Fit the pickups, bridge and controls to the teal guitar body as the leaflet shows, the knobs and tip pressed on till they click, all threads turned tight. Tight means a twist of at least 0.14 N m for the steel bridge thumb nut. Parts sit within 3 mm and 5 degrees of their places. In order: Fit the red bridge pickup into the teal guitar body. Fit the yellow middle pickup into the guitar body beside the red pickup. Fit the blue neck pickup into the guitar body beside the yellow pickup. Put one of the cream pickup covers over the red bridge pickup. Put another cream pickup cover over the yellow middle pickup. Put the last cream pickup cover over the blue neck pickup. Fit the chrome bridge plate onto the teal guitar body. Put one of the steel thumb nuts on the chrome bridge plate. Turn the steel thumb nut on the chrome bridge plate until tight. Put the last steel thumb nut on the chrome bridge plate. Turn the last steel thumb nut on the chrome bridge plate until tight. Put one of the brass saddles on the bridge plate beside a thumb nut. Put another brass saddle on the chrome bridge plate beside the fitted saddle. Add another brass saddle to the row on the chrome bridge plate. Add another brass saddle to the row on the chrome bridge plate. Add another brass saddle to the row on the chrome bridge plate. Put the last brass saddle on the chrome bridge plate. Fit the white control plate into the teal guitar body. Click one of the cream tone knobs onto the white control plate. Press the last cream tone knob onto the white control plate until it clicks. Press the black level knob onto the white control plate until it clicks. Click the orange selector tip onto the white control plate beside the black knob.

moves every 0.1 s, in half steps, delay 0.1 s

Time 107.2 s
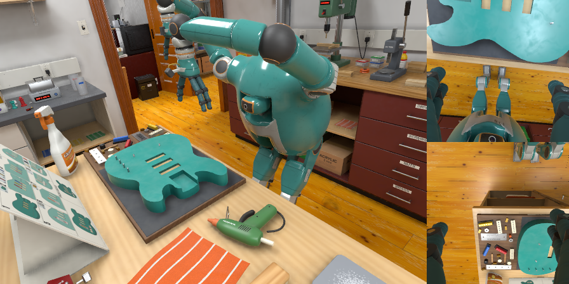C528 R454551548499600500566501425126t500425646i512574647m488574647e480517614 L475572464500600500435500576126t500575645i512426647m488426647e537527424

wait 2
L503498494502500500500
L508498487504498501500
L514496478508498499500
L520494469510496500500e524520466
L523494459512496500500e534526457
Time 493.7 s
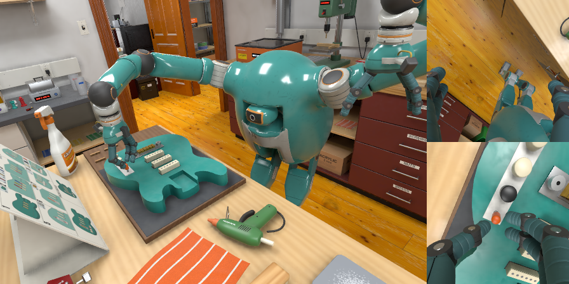C528 R418605432499600506536494593018t500482645i512517647m488516646e430543501 L591564395500600500401500514126t500575645i512426647m488426647e655536419

R501504520
R500508512
R501512504
R500512502
R500514502t500498501
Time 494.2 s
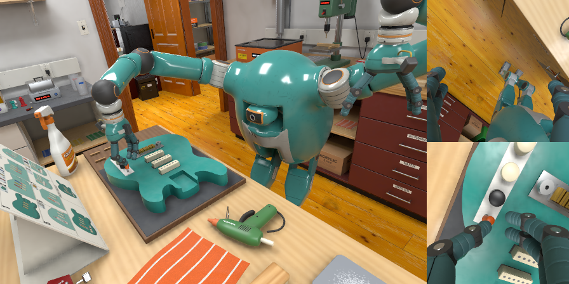C528 R419605436499600506536495593016t500484645i512517647m488516646e428543505 L591564395500600500401500514126t500575645i512426647m488426647e655536419

R500516502
R498518502t500496502
R498520502t500495502
R500514502
R500516502
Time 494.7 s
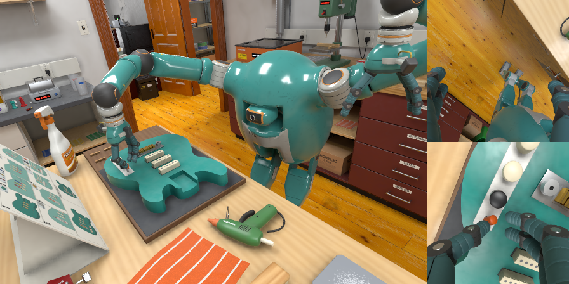C528 R419608436499600506536495593019t500481645i512517647m488516646e428544505 L591564395500600500401500514126t500575645i512426647m488426647e655536419

hold
R497510504t500500501
R499502506
R499496506
R497494504t500501500
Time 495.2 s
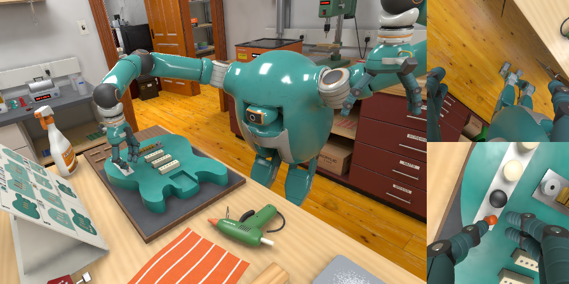C528 R419608436499600506536495593021t500479646i512517647m488516646e428544505 L591564395500600500401500514126t500575645i512426647m488426647e655536419

R498492502t500503500
hold
Rt500503499
Rt500503499
hold
Rt500503499
R500500500498500502500t500506498i500497499m500498500
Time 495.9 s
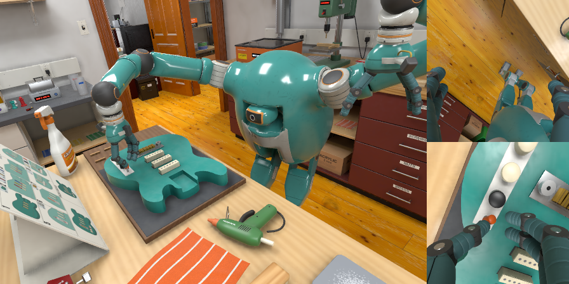C528 R419606436500600506536494593019t500481646i512517647m488516646e428543505 L591564395500600500401500514126t500575645i512426647m488426647e655536419

R500502498496500501500t500507497i500495498m500497499
R498502500492500501500i500496499
R498504500488500500500i500497499m500497499
R498504502484500499500
R500504502482500499500t500502500i500499500m500499500
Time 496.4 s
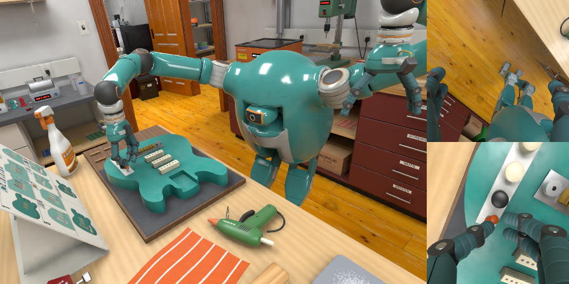C528 R418607435499600499536502593009t500487644i512513645m488513645e427543509 L591564395500600500401500514126t500575645i512426647m488426647e655536419

R499504504482500501500
R499504504482500501500
R499504504482500499500t500502500i500499500m500499500
R500504502484500499500t500495502i500502501m500502501
R500504502484500501500
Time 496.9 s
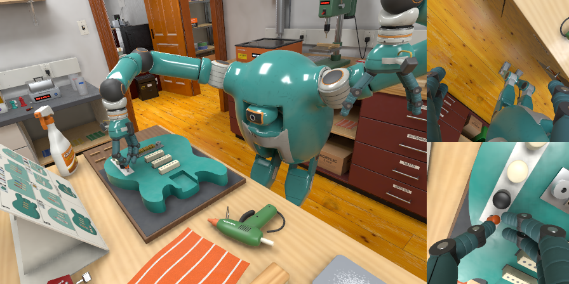C528 R418607436499598481536518592007t500489644i512512645m488512645e424544519 L591564395500600500401500514126t500575645i512426647m488426647e655536419

R500504502486500502500t500494502m500502501
R500504502488500500500t500496502
R500502500492500499500
R500500500496500499500
hold
